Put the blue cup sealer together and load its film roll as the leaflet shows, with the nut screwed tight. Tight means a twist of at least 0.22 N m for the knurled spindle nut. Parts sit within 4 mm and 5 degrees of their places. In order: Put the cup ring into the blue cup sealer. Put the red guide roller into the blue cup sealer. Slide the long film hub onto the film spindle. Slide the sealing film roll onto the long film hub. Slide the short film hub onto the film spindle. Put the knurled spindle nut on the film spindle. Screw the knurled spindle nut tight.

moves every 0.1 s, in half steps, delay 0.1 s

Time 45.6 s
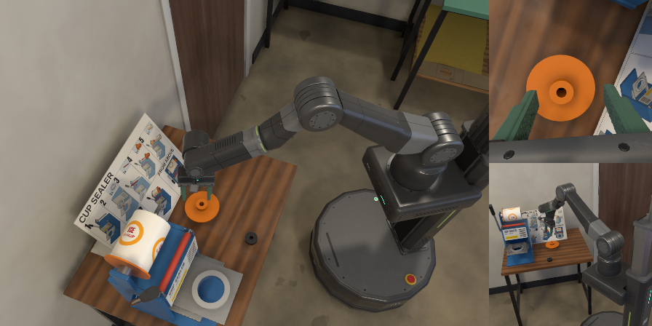C558 R469800409498600493401497489068e546688408

R510560517516496495500
R505530504
R503510501
hold
hold
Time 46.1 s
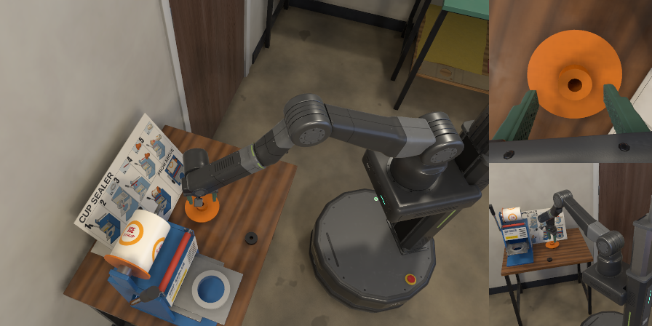C558 R471809412500600500401500487068e544693407

R498518497
R494536494
R495542496
R499532498
R502516499
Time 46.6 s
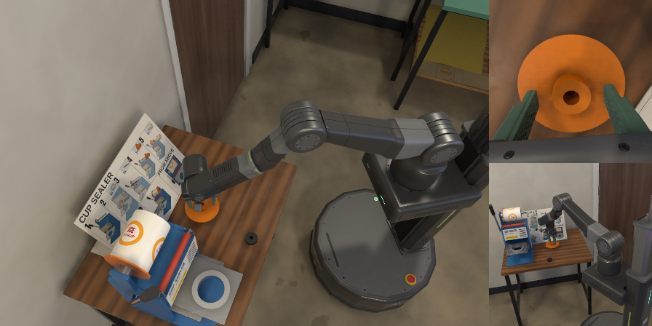C558 R469817411500600500401500487068e542700406

R502504499
hold
R503498501500500500460
R503498501500500500460
R503498501500500500460
hold
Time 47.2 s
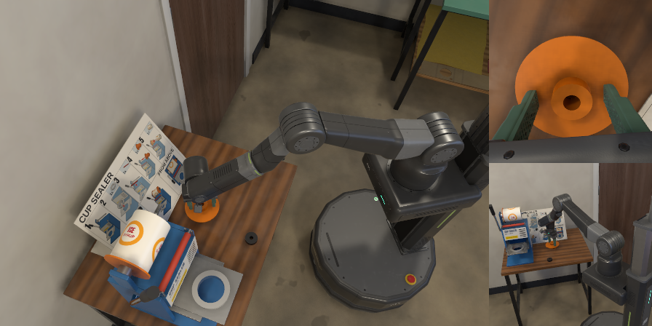C558 R470818411500600500401500487060e541700406

R500498500500500500460
R500498500500500500461
hold
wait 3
R503466501
R502432499498500501500
